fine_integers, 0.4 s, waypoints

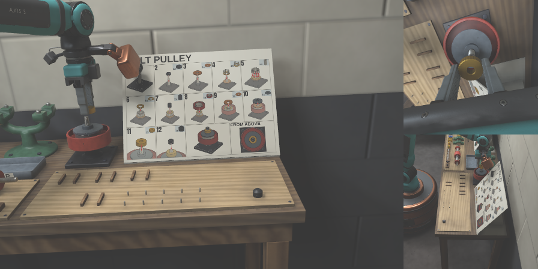R 698 232 143, 0 0 -100, 77 63 0, 36. Camera 195 -633 418, 69 63 -36, 66 -75 -5
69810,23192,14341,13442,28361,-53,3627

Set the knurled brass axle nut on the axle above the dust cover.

69456,24168,13755,13464,28409,18,0
